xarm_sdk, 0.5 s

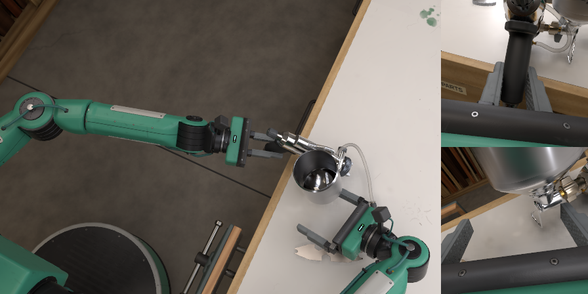R 523 -608 943, 16 91 -37, 96 -23 -15, 110. L 622 -468 929, 30 -95 -12, -95 -29 -10, 26. Camera 296 -565 1926, 26 21 -94, 44 -89 -8
right.set_servo_cartesian([523.2, -607.8, 943.2, -158.5, -66.3, 56.6])
right.set_gripper_position(847)
left.set_servo_cartesian([621.7, -468.1, 929.1, -141.0, -81.3, -111.8])
left.set_gripper_position(197)

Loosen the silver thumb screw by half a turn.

right.set_servo_cartesian([523.9, -612.5, 947.2, -160.0, -66.7, 57.9])
left.set_servo_cartesian([621.5, -465.8, 930.1, -139.9, -81.2, -113.0])
left.set_gripper_position(0)
